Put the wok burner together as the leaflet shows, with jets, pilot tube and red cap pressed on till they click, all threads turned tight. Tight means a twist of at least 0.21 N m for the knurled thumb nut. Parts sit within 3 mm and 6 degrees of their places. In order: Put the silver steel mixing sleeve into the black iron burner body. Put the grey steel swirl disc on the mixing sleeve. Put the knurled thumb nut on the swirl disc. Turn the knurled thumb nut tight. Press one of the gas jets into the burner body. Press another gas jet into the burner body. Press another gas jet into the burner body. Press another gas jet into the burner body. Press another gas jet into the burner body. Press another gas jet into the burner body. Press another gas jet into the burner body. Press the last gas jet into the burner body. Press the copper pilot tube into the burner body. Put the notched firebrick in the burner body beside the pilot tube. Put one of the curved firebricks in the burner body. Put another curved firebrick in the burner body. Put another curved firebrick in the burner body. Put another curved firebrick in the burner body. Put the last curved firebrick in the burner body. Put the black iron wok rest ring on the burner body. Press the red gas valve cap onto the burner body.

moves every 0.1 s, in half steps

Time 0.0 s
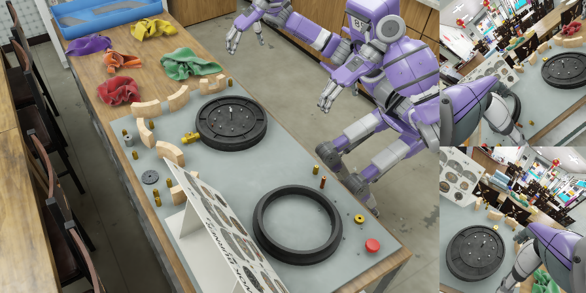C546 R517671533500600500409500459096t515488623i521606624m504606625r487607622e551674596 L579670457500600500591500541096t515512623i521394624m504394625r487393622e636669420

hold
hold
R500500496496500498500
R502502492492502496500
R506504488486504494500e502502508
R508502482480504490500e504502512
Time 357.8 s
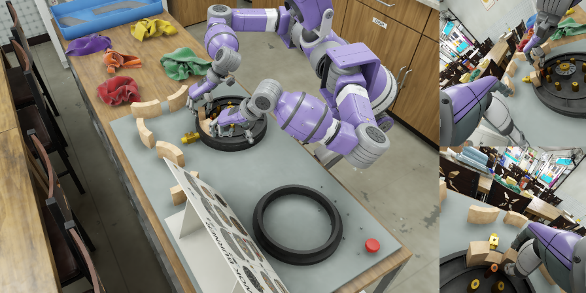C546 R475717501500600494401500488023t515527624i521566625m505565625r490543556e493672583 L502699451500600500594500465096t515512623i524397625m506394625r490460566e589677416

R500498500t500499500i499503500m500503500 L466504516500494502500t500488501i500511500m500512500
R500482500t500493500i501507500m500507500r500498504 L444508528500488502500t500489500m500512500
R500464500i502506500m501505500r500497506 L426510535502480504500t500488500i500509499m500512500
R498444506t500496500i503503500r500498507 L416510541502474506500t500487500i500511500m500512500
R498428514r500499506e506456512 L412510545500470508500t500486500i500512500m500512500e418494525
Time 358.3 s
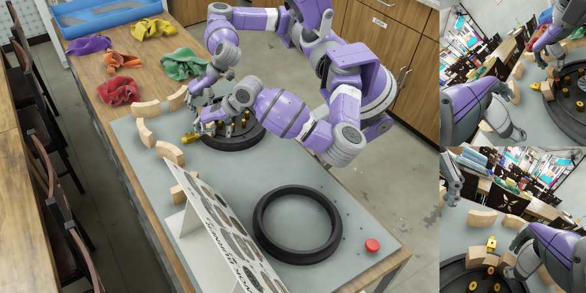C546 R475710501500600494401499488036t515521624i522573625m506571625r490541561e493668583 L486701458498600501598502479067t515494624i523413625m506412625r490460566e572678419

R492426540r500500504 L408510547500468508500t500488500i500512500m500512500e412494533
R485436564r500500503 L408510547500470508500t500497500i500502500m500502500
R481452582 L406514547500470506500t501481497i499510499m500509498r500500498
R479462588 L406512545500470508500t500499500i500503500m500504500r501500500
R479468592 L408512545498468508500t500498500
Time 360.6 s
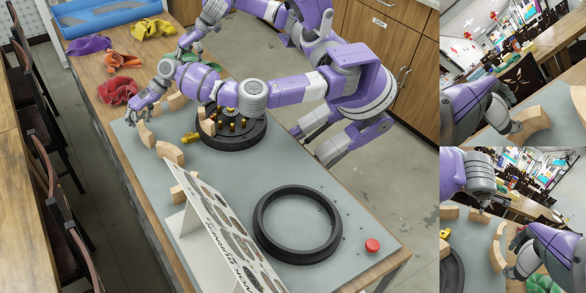C546 R465692542500600494401499488035t515521624i523572625m506571625r490541566e501664621 L421714489485599492587517547040t515481625i523426625m506426625r490460566e518679471

L500512498
L500524498
L498536498500498502500
L498540500t500496500i500502500m500503500
L500536500t500491500i500508500m500508500
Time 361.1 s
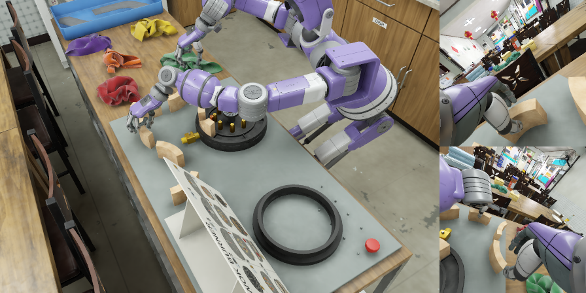C546 R465692542500600494401499488035t515521624i523572625m506571625r490541566e501664621 L421722488484598492586518548037t515479625i523426625m506427625r490460566e518683471

L500522500t500487500i500511500m500512500
L500512500t500489500i500511500m500512500
Lt500501500i500505500m500505500
L500502500t500498499i501500500m500501499
R498500500 Lt501487496i499505498m500506497r500500499
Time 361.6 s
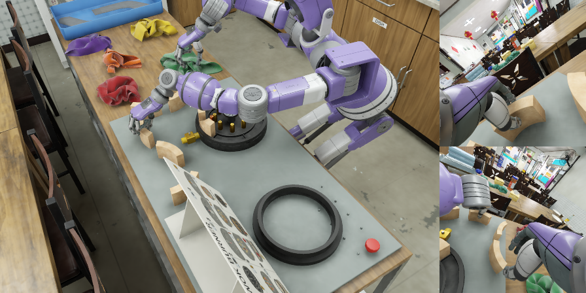C546 R465692542500600494401499488035t515521624i523572625m506571625r490541566e501664621 L421724488484598491586518548023t515473625i524435626m506435626r490460566e519684471

Lt502476492i499509497m499510495r500500497
R500500500 Lt503471489i498514495m499514494
Lr500500497
Lm500515494r500500497
hold
Lr500500497
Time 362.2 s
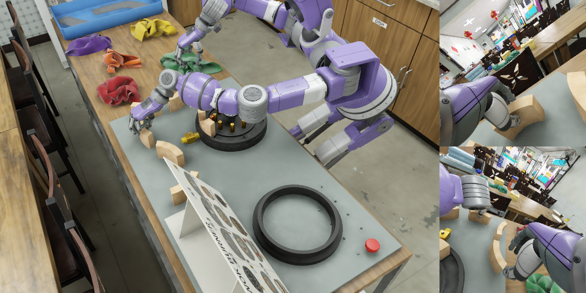C546 R465692542500600494401499488035t515521624i523572625m506571625r490541566e501664621 L421725488484598491586518548019t515470624i524436625m507436625r490460561e519684471

hold
Lr500499497
L500496500
L502480500
L504460502500504500500r500499498
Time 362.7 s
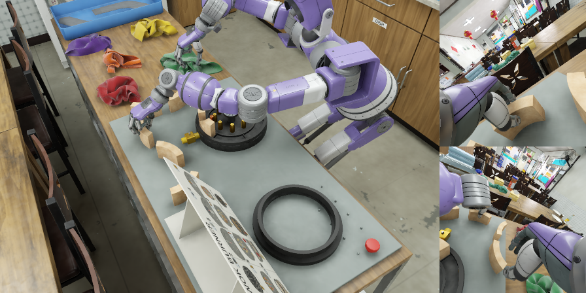C546 R465693542500600494401499488035t515521624i523572625m506571625r490541566e501664621 L421723488485598492586518548019t515470624i524436625m507436625r490459558e519684471

L520444510500514500500
L542436520500526500500e518470444
L556440526500534500500e529476432
L564454529500536500500e531486436
L568464533500538498500e533490440
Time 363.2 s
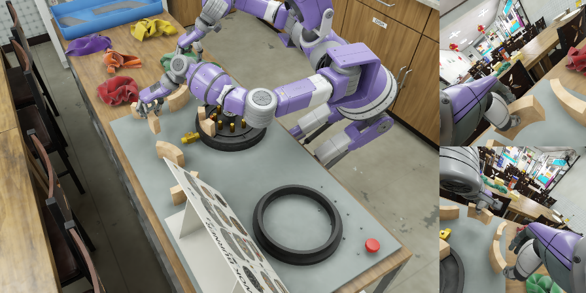C546 R465692542500600494401499488035t515521624i523572625m506571625r490541566e501664621 L432709494482598495595518526019t515470624i524436625m507436625r490458556e524678457

L568468533500538498500e530492448
L570470535502538498500e530494452
L570470535502540500500e530494456
L570474535500538500500e526494466
L570474535500538498500e524494470
